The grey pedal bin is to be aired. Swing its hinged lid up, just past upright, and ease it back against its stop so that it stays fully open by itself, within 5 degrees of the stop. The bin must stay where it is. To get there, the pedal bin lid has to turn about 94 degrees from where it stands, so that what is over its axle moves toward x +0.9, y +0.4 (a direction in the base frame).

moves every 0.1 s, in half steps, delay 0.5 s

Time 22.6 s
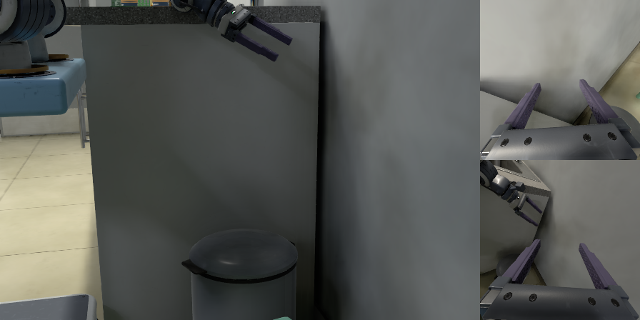C513 R505470489558538572581463454080e407406450 L527510559585548478458535416080e437417557

hold
L498506495502500505500
L493518489504500512500
L486536480508502524500
L480556474513502536500
L473568467517502542500
L470576466518502545500
L464582464520500545500
L462586463523500544500
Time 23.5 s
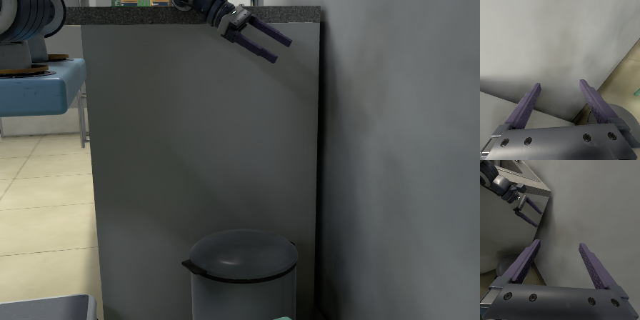C513 R505470489558538572581463454080e407406450 L527512558583552478456535417080e437417556

L460588463527498543500
L456590461530496540500
L459584466528496535500
L466568471525496526500
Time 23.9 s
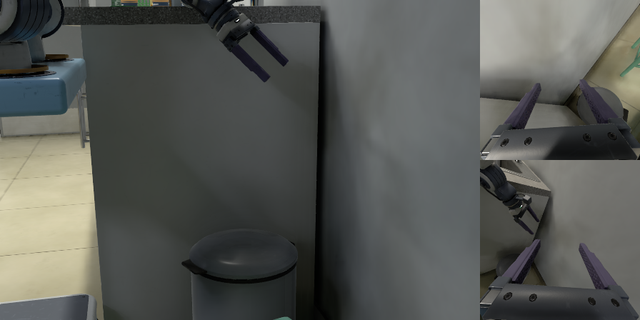C513 R505470489558538572581463454080e407406450 L522523553567572483447530421080e438417552

L474554478519498517500
L477548481517498512500
L477548481517498512500
L468562476523498512500
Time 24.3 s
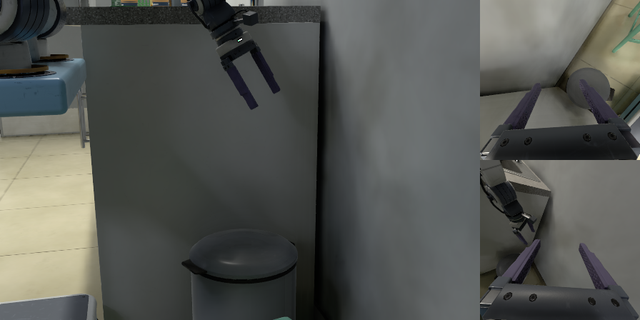C513 R505470489558538572581463454080e407406450 L516538546547588496441528424080e445420546

L458580468530498513500
L449596463534498512500
L446602460537498509500
L444604461537498504500
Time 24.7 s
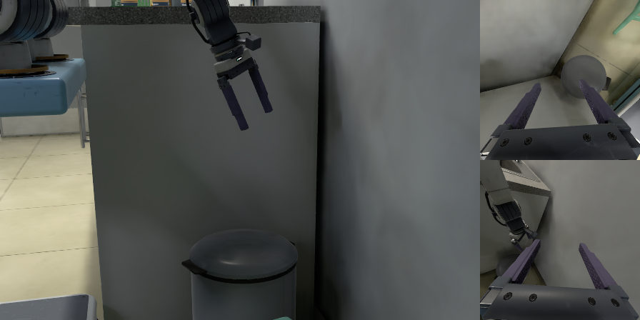C513 R505470489558538572581463454080e407406450 L511548543537593507439530427080e451424539

L443602463536500500500
L442602465532502494500
L442600467531506490500
L439600468528508487500
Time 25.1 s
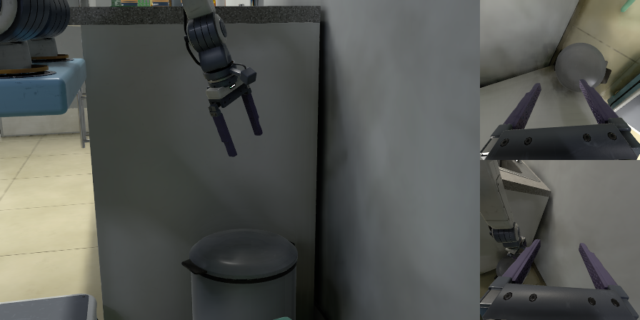C513 R505470489558538572581463454080e407406450 L504561537530593523437537432080e458432529

L439600470525510483500
L439600470522512480500
L438600472520514479500
L439594474516514478500
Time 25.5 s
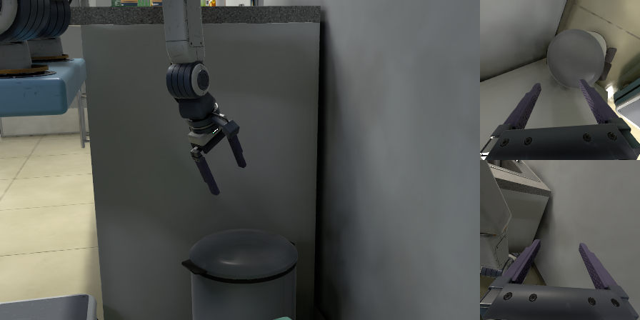C513 R505470489558538572581463454080e407406450 L495579531530586542437550441080e466449511

L442586478512514479500
L451570483509514482500
L462554487505512485500
L477534492503508491500
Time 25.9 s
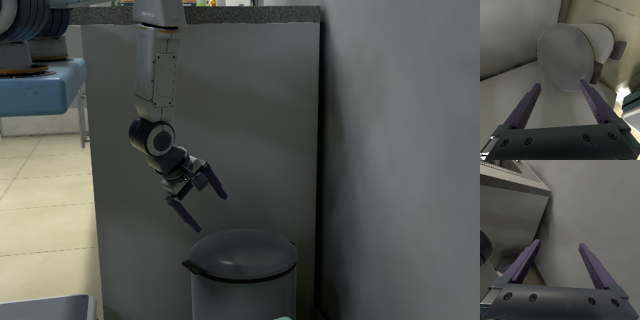C513 R505470489558538572581463454080e407406450 L484596525540575552440564453080e464471492

L489518496
hold
hold
hold
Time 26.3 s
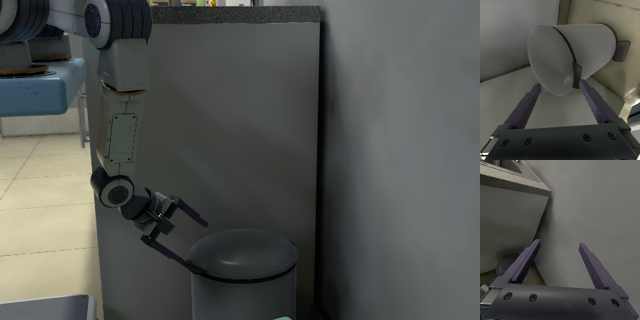C513 R505470489558538572581463454080e407406450 L475610522553566554444575463080e453494477

L511516512
L522532523
L531542532
L534542531
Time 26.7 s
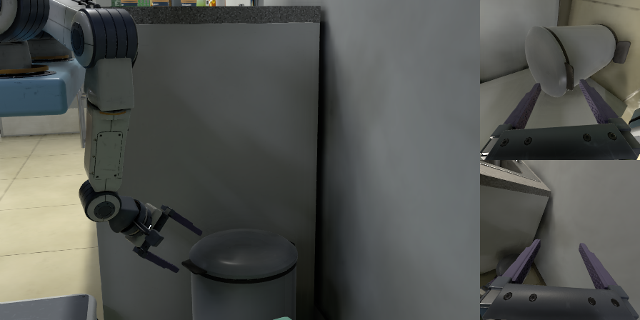C513 R505470489558538572581463454080e407406450 L473613521556564553446577465080e447501474

L529534527
L522524523
L515502512498502499500
L506478506498502499492
L502452501496504499500
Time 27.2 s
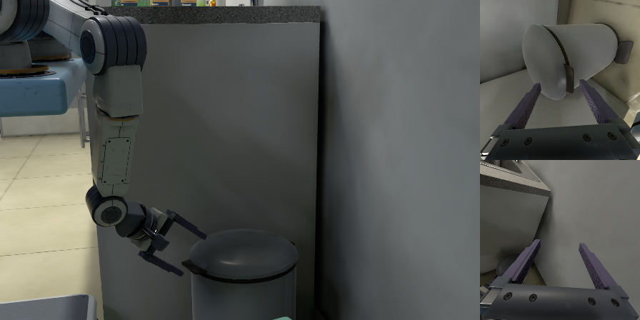C513 R505470489558538572581463454080e407406450 L476617524556564553446577465080e451505478

L500432500496504501481
L502416501494504500500
L507408505493506502484
L512400508490506503500
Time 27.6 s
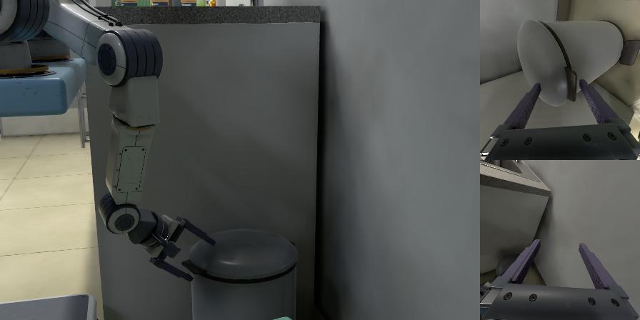C513 R505470489558538572581463454080e407406450 L480622528556564553446577465080e456509483

L521396514490508505484
L531394521488508504500
L541396527488508504487
L552400533488508504500
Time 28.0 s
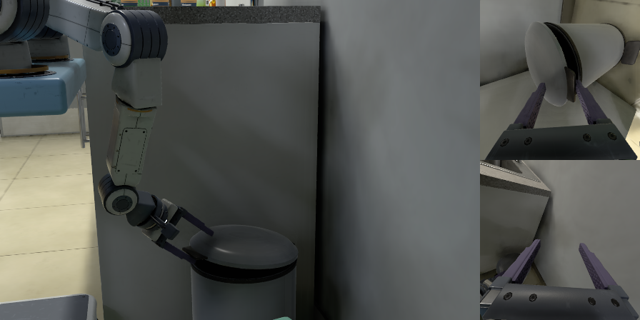C513 R505470489558538572581463454080e407406450 L480612528557565550445576464059e458500483

L561404538487508506500
L571410546487508506500
L581414552487508508500
L590422557485506507500
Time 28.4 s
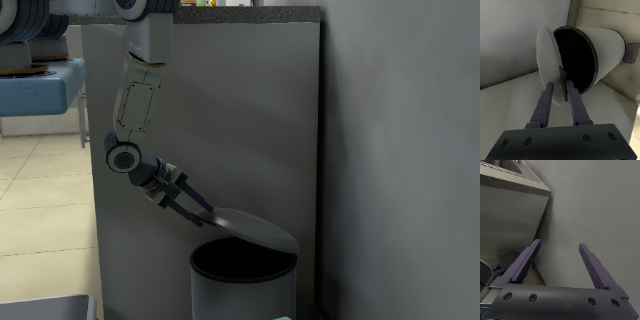C513 R505470489558538572581463454080e407406450 L483595530558569543442572462028e464481489

L597428562485506507500
L600440565485506507500
L600450565485508507500
L597464562485506507500
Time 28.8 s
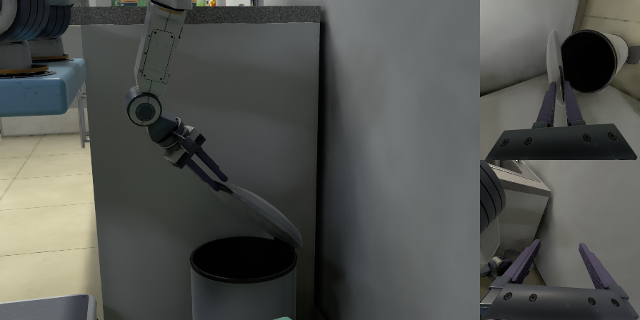C513 R505470489558538572581463454080e407406450 L493579536557574535438567460015e470459508

L591474560487506508500
L581484554487504508500
L571490546489504507500
L555496536492504506500
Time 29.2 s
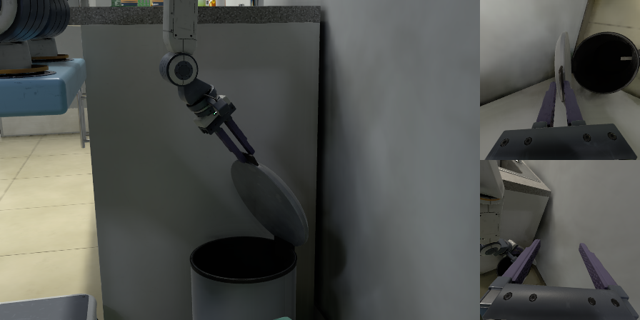C513 R505470489558538572581463454080e407406450 L508566546555580526433560456015e467443530

L543500528493502502500
L531502521495502502500
L523502514
hold
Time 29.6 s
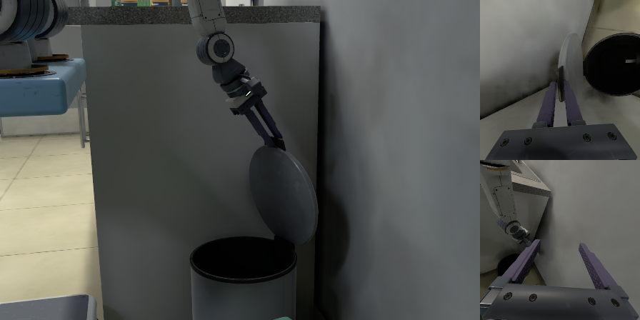C513 R505470489558538572581463454080e407406450 L524561556552584517429553454015e465439544

L506500502
hold
hold
L500500500
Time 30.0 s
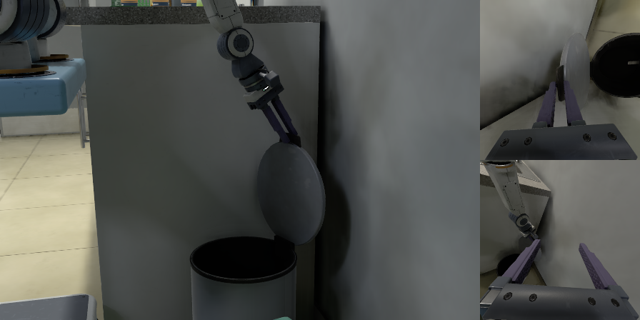C513 R505470489558538572581463454080e407406450 L532561562550586512427549453015e466442549

hold
L500498500500500500513
L498498499
L494490498498500499521
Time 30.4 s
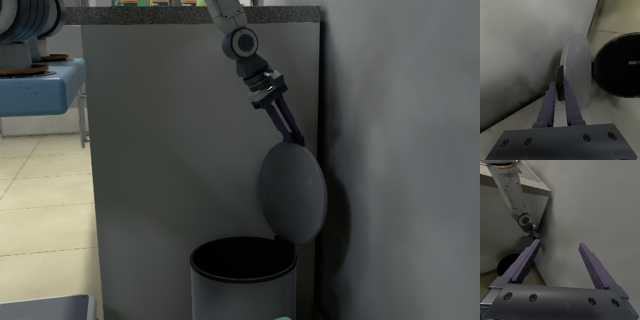C513 R505470489558538572581463454080e407406450 L534561563549586511426548453015e467442550

L486478497
L476458496500500500516
L465436492
L455420488500500500513
L449410488
L451416489500500500507
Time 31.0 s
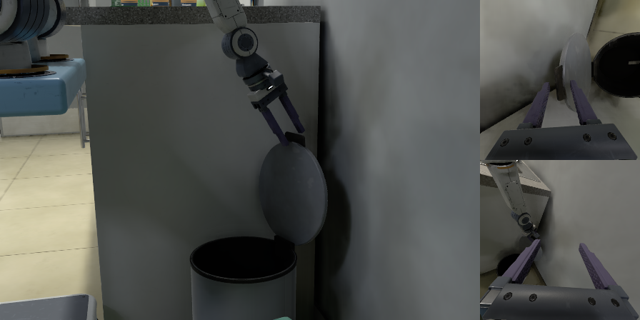C513 R505470489558538572581463454080e407406450 L534561563549586511426548453044e466442550

L458428492
L468450493
hold
hold
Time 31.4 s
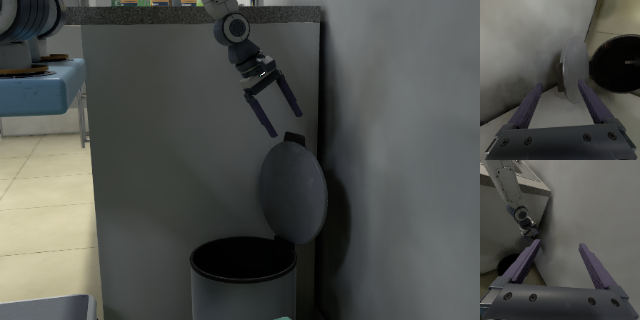C513 R505470489558538572581463454080e407406450 L529552561550586511427549453073e460434549

hold
hold
hold
hold
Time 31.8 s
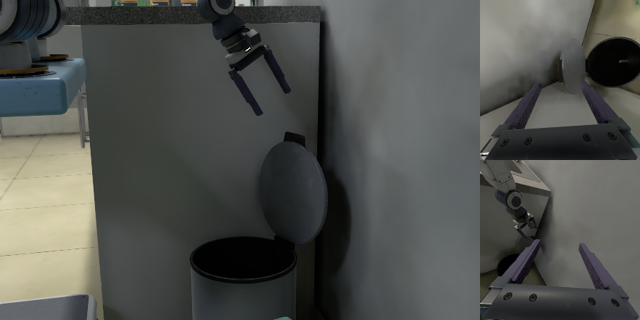C513 R505470489558538572581463454080e407406450 L521539560550586511427549453080e449423547

hold
hold
hold
hold
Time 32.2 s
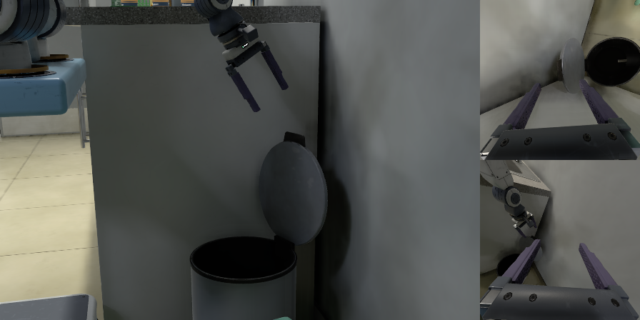C513 R505470489558538572581463454080e407406450 L520538560550586511427549453080e448422546

hold
hold
hold
hold
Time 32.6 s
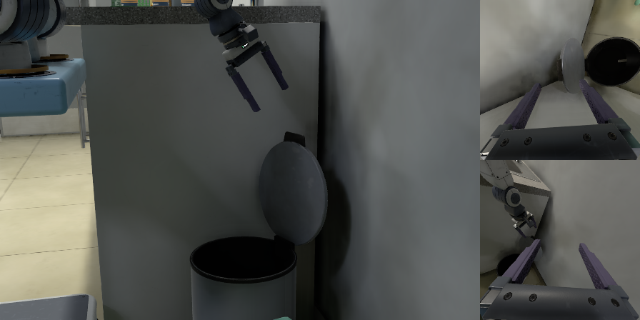C513 R505470489558538572581463454080e407406450 L520538560550586511427549453080e448422547

hold
hold
hold
hold
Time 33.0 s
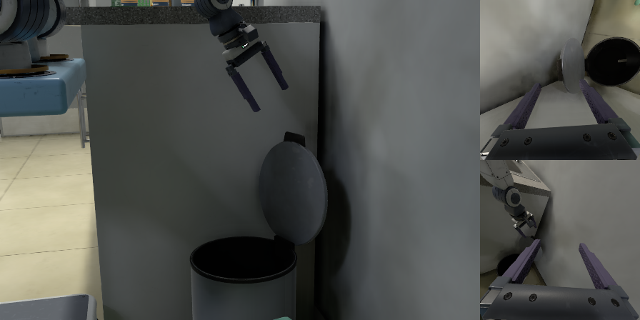C513 R505470489558538572581463454080e407406450 L520538560550586511427549453080e448422547

done
